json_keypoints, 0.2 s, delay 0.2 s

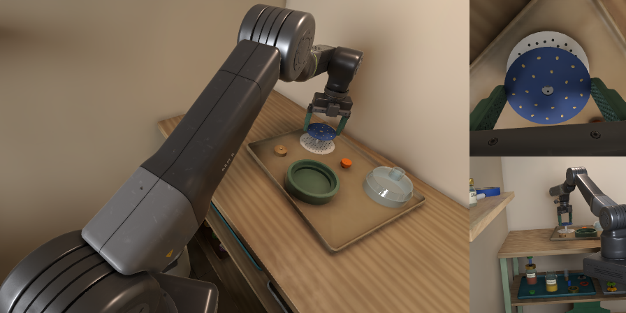R 703 -374 67, 0 0 -100, -1 -100 0, 98. Base. Camera 4 -162 520, 74 9 -67, 16 -99 5
{"arm": {"points": [703.2, -373.6, 186.9, 703.7, -314.6, 66.9, 702.6, -432.9, 67.0]}, "base": [0.0, 0.0, 0.000]}

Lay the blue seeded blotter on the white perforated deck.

{"arm": {"points": [703.3, -374.4, 182.3, 704.0, -316.2, 62.2, 703.0, -433.3, 62.5]}}
